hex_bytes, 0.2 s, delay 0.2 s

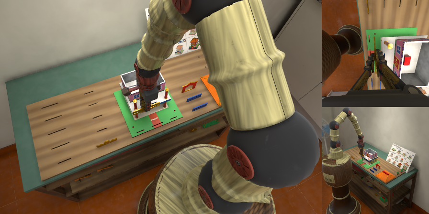R -15 809 430, -2 100 -1, -42 0 91, 3. Base. Camera 984, 5 88 47, 100 -6 0

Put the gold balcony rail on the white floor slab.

7A78CF8898078047FFFF3800800800
